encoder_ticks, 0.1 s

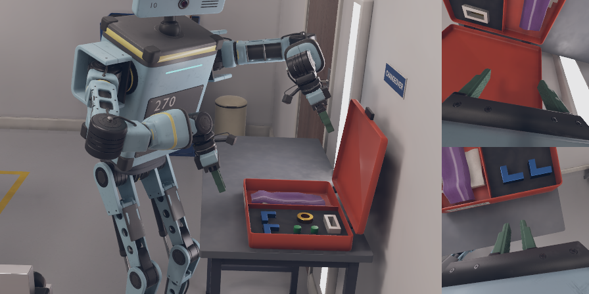R joints 94 43 -94 130 -127 75 49, 408 -114 125, 35 19 -92, 65 -75 10, 20. L joints 120 33 -94 98 -108 96 -76, 567 203 292, 38 28 -88, -64 76 -4, 95. Torso joints 470. Base. Camera 1429 -1383 887, -59 72 -36, 77 64 4
3122,2538,976,3529,599,2900,2609,20,3410,2425,976,3162,820,3138,1178,95,470,0,0,2048

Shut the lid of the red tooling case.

3121,2667,974,3542,625,2838,2508,20,3446,2354,958,3090,771,3159,1159,95,471,0,0,2048
